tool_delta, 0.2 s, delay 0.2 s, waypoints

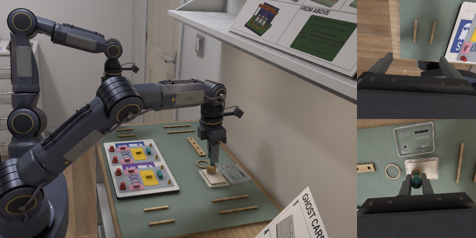R 150 540 991, 13 99 4, 30 0 -95, 22. L -225 496 1288, 0 100 0, 31 0 -95, 110. Base. Camera 626, 3 39 92, 100 -7 0

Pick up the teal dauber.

R499499496499499500478 L500500500500499501500 B500501500
